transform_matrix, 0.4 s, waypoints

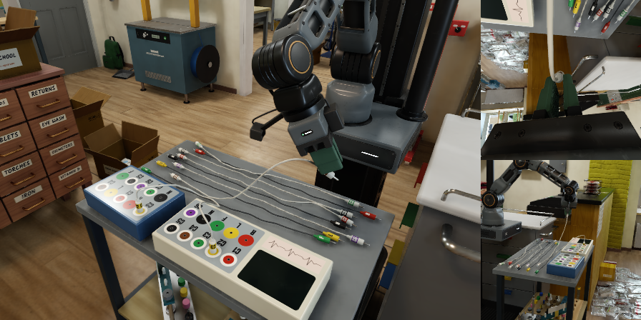R 529 129 1072, -19 46 -87, -93 -38 1, 11. Base. Camera 1004 283 1372, -69 -50 -53, -59 81 1
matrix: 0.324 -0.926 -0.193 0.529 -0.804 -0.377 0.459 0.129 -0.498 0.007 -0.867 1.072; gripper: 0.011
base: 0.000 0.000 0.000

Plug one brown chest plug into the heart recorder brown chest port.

matrix: 0.613 -0.779 -0.130 0.586 -0.764 -0.627 0.150 0.051 -0.199 0.008 -0.980 1.083; gripper: 0.007
